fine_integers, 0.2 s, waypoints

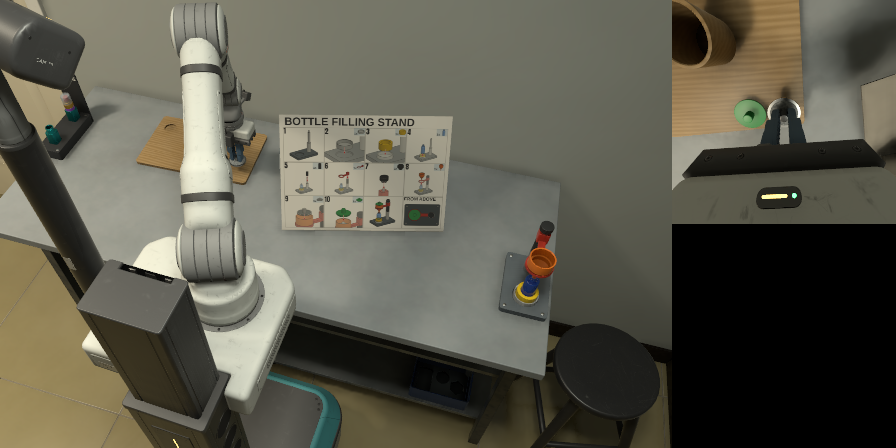R 547 202 62, 0 1 -100, 3 -100 -1, 11. Base. Camera -490 -409 1246, 59 19 -78, 31 -95 1
54741,20222,6184,-31348,-404,-36,1079,0,0,0

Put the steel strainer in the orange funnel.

51312,20140,10162,-31355,-411,-23,800,12,0,0
